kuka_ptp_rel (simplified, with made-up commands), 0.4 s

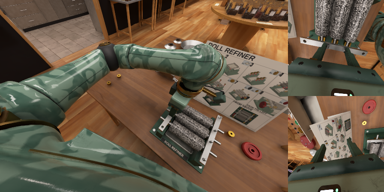R joints 126 64 -93 98 -124 113 102, 528 -375 1148, 33 0 -94, -91 26 -32, 68. L joints 88 10 -79 110 129 -129 39, 373 -17 971, 2 0 -100, -96 28 -1, 59. Torso joints 295. Base. Camera 150 29 1320, 53 23 -82, 40 -92 0

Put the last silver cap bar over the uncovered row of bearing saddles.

R: PTP_REL {A1 -0.02, A2 -0.05, A3 -0.01, A4 -0.05, A5 0.00, A6 -0.02, A7 0.00}
L: PTP_REL {A1 -0.41, A2 -0.07, A3 0.05, A4 -0.84, A5 -0.41, A6 0.19, A7 -0.20}
L: GRIP(49.3)
